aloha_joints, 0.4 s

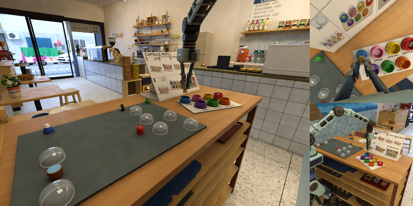R joints 23 48 -13 68 10 65 -13, 568 -311 102, 1 -1 -100, -39 -92 1, 15. Torso joints 346. Base. Camera 135 304 272, 69 -63 -35, -67 -74 1
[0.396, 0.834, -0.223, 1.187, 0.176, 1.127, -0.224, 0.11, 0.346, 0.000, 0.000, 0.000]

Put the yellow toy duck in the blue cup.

[0.402, 0.865, -0.215, 1.221, 0.184, 1.067, -0.229, 0.08, 0.346, 0.000, 0.000, 0.000]
